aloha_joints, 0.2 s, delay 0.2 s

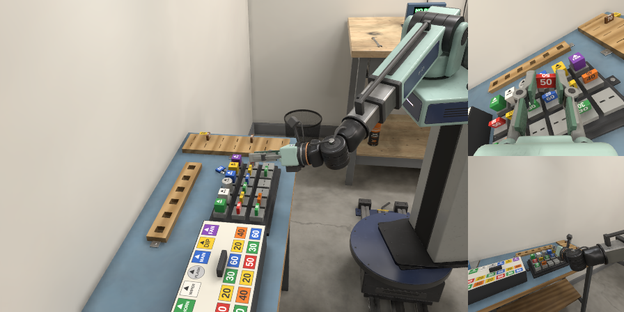R joints -43 71 56 56 -84 -64 -53, 648 281 949, 89 -39 -23, -45 -81 -37, 28. Torso joints 701. Base. Camera 709 1254 1588, 0 -84 -54, -100 3 -6
[-0.752, 1.235, 0.056, 0.056, -1.467, -1.114, -0.918, 0.29, 0.701, 0.000, 0.000, 0.000]

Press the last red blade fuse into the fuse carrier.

[-0.798, 1.090, 0.053, 0.053, -1.753, -1.067, -1.053, 0.00, 0.701, 0.000, 0.000, 0.000]
